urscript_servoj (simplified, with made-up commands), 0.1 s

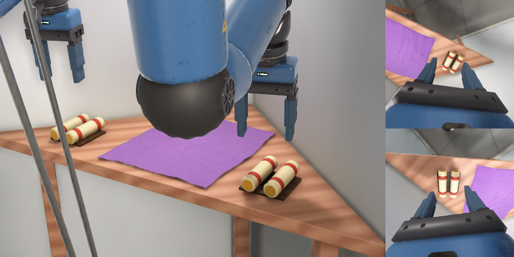R joints 10 1 104 0 -101 -4, 448 -283 875, 7 -2 -100, 11 99 -1, 69. L joints -12 18 91 0 -105 6, 545 114 927, 7 -2 -100, 11 99 -1, 60. Torso joints 750. Base. Camera -415 -344 1243, 90 19 -39, 20 -98 -3
right: servoj([0.1789, 0.0118, 1.8187, -0.0030, -1.7558, -0.0690])
right: rq_move(69)
left: servoj([-0.2153, 0.3150, 1.5902, 0.0008, -1.8349, 0.1056])
left: rq_move(91)
set_torso([0.750])
set_base([0.000, 0.000, 0.0000])

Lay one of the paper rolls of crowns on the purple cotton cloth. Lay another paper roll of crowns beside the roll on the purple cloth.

right: servoj([0.1415, -0.0385, 1.8268, -0.0213, -1.6260, 0.0889])
right: rq_move(136)
left: servoj([-0.1962, 0.3227, 1.4937, 0.0133, -1.6578, -0.0429])
left: rq_move(135)
